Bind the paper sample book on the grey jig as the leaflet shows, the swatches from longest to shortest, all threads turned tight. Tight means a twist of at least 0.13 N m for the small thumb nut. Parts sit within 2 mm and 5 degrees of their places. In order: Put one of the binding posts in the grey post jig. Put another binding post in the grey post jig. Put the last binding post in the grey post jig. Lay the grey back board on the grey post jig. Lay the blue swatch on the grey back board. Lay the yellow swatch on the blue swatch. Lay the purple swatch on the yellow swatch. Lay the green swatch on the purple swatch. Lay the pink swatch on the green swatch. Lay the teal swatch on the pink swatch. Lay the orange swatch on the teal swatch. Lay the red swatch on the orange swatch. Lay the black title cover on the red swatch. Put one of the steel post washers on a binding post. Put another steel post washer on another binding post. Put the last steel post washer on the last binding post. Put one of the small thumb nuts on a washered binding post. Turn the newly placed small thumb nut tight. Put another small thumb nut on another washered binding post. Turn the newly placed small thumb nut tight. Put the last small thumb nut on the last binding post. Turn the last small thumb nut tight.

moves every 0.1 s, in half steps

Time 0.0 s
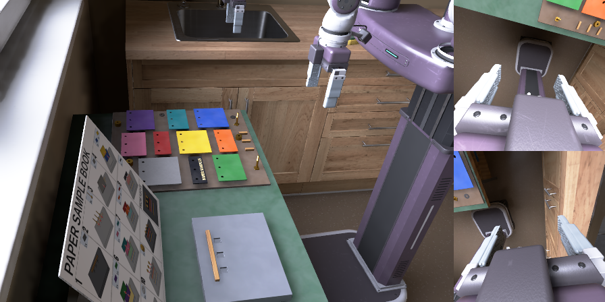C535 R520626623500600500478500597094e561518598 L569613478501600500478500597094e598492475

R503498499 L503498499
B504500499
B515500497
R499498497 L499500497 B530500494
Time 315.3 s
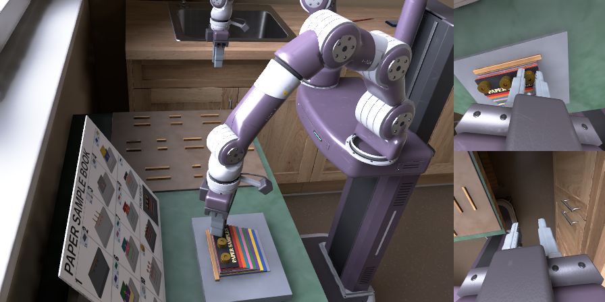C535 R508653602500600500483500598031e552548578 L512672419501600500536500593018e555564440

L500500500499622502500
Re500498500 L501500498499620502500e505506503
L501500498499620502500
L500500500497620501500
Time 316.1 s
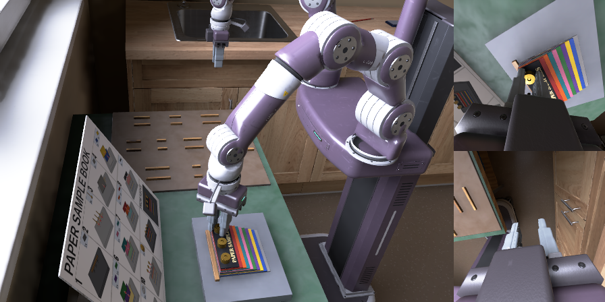C535 R508653602500600500483500598031e552548578 L512672419501600500583500444018e556565440

L500500500499570502500
hold
hold
L500500500501500503500
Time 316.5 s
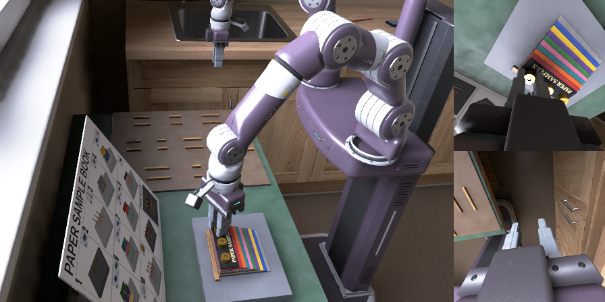C535 R508653602500600500483500598031e552548578 L512672419500600500561500421018e556565441

hold
hold
L500500500499500502510
L500500500499500502508
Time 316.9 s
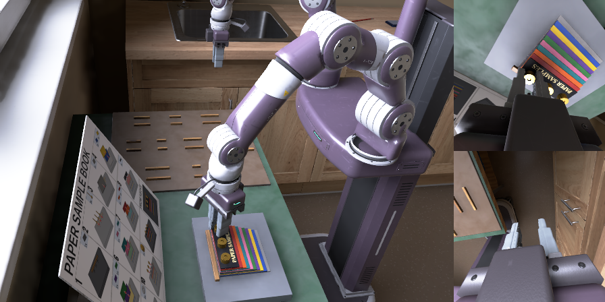C535 R508653602500600500483500598031e552548578 L512672419500600500561500421026e556565441

hold
L503498499
L503498499500490500500
L503498499502450501500
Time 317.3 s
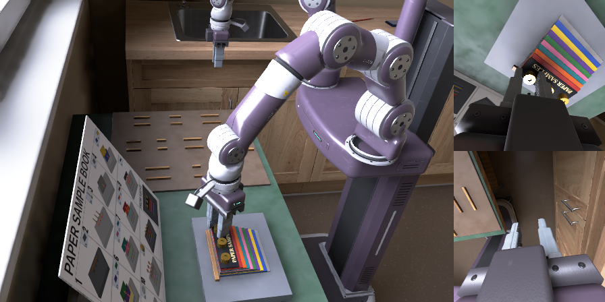C535 R508653602500600500483500598031e552547578 L512672419500600500563500423026e556565441

L502498501502406501500
L502498501502384501500
L502500501502380501500
L501500498500380500500
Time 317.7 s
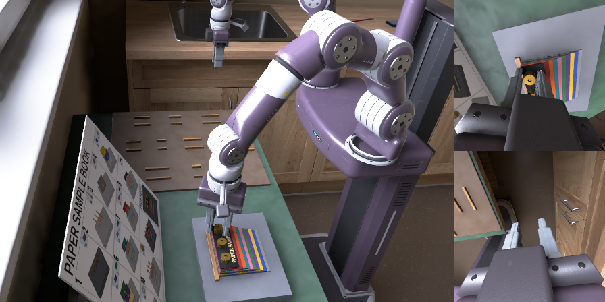C535 R508653602500600500483500598031e552547578 L512672419499600500599501490026e556565440

L501498498501380498500
L502498501502380501500
L503498499502380501500
L503498499502380501500
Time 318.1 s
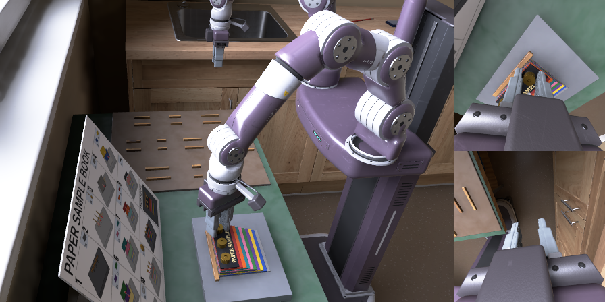C535 R508653602500600500483500598031e552547578 L512672419499600500570500572026e556565440

L502500501502380501500
L502500501502380501500
L502498501502380501500
L503498499502380501500
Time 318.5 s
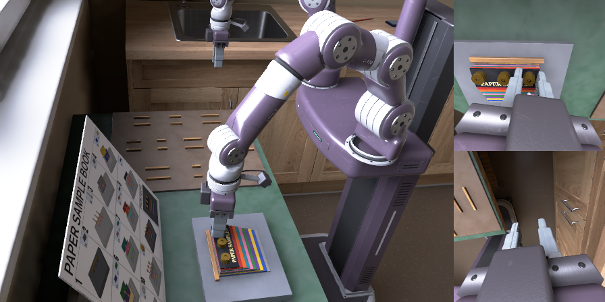C535 R508653602500600500483500598031e552547578 L512672419499600500488500599026e556565440

L503498499503380499500
L501498498503378499500
L500498500500380500500
L502500501500380500500
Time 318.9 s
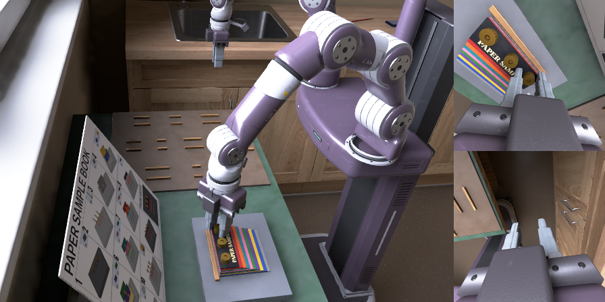C535 R508653602500600500483500598031e552547578 L512672419500600500415500553026e556565440

L502498501502380501500
L503498499502380501500
L503498499502380501500
L502500501500380500500
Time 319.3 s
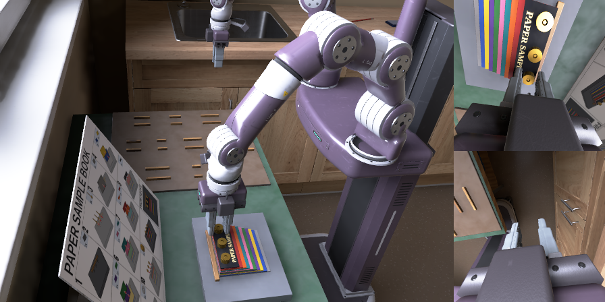C535 R508653602500600500483500598031e552547578 L512672419500600500406500466026e556565440

L502498501500388500474
L502498501499428502500
hold
hold
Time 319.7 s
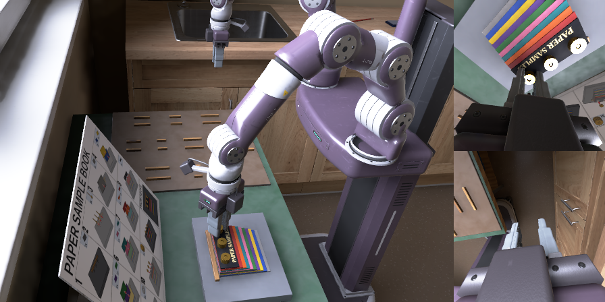C535 R508653602500600500483500598031e552547578 L512672419500600500437499423018e556564441

L501498498500508500500
L501498498500550500500
L501498498500596500500
L501498498500618500500
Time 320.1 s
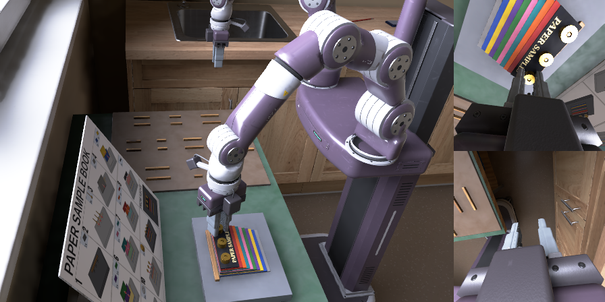C535 R508653602500600500483500598031e552547578 L512672419500600500413500450018e556565440

L501498498498620499500
L501498498497620501500
L501498498499620502500
L501498498500620500500
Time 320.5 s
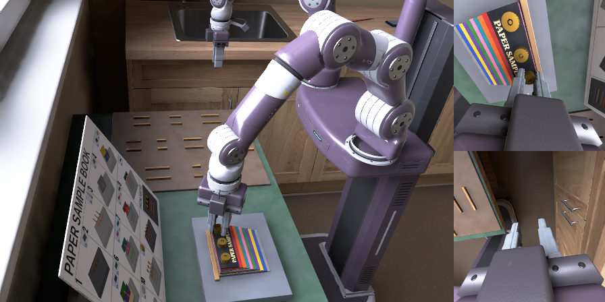C535 R508653602500600500483500598031e552548578 L512672419500600500407500536018e556564440

L499498497498620499500
L500498500497622501500
L500498500499622502500
L500498500499620502500
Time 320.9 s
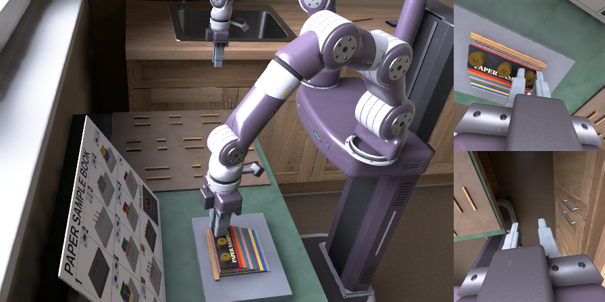C535 R508653602500600500483500598031e552548578 L512672419500600500471500596018e556565440

L500498500497618501500
L500498500497620501500
L500498500498622499500
L500498500498620499500
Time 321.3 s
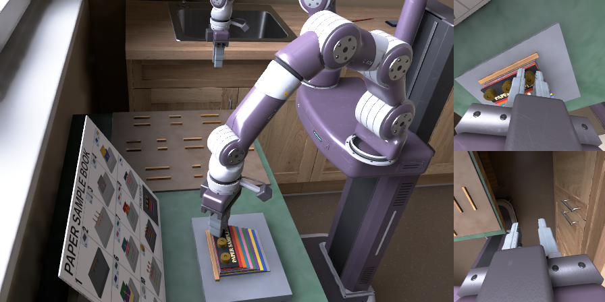C535 R508653602500600500483500598031e552548578 L512672419500600501556500583018e556565440

L500498500497622501500
L500498500499622502500
L500498500499622502500
L500498500497622501500
